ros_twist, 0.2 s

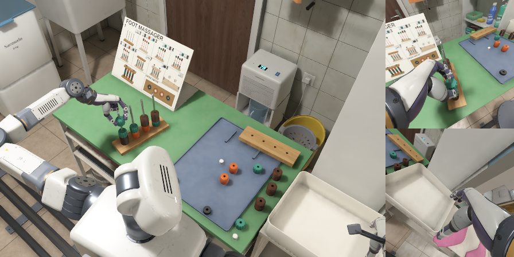R 354 -518 272, 0 0 -100, 100 0 0, 96, tips 15 -12 123, 21 106 124, 4 106 125, -13 107 122, -28 104 102. L 466 416 166, -13 -44 -89, -96 30 -1, 28, tips 15 -24 124, 24 -66 125, 7 -68 126, -10 -42 56, -22 -42 51. Base. Camera -203 -269 1186, 57 31 -76, 48 -88 0

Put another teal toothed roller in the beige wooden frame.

right_twist: {linear: {x: 0.000, y: 0.000, z: 0.000}, angular: {x: 0.00, y: 0.00, z: 0.00}}
right_gripper: {position: 0.096}
right_thumb: {thumb_x: 0.000, thumb_y: 0.000, thumb_z: 0.000}
right_index: {index_x: 0.000, index_y: 0.000, index_z: 0.000}
right_middle: {middle_x: 0.000, middle_y: 0.000, middle_z: 0.000}
right_ring: {ring_x: 0.000, ring_y: 0.000, ring_z: 0.000}
right_little: {little_x: 0.000, little_y: 0.000, little_z: 0.000}
left_twist: {linear: {x: -0.001, y: 0.000, z: -0.113}, angular: {x: 0.00, y: 0.00, z: 0.00}}
left_gripper: {position: 0.013}
left_thumb: {thumb_x: -0.007, thumb_y: 0.022, thumb_z: 0.010}
left_index: {index_x: 0.004, index_y: -0.010, index_z: 0.002}
left_middle: {middle_x: 0.002, middle_y: -0.011, middle_z: 0.005}
left_ring: {ring_x: 0.000, ring_y: 0.000, ring_z: 0.000}
left_little: {little_x: 0.000, little_y: 0.000, little_z: 0.000}
cmd_vel: {linear: {x: 0.000, y: 0.000}, angular: {z: 0.00}}
